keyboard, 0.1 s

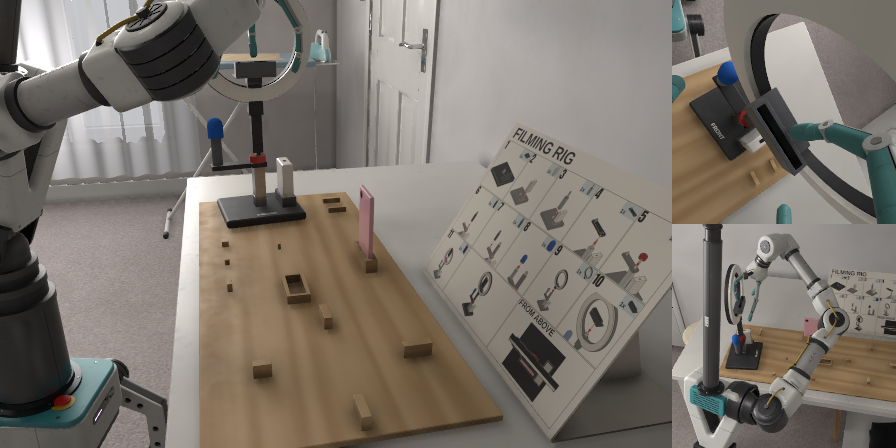R -157 130 1149, -16 88 46, 67 -24 70, 117, tips 0 -103 197, 11 6 200, -68 39 200. Base. Camera 476, 0 39 92, 100 0 0

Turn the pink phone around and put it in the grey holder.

> d4 r2 s9 x1
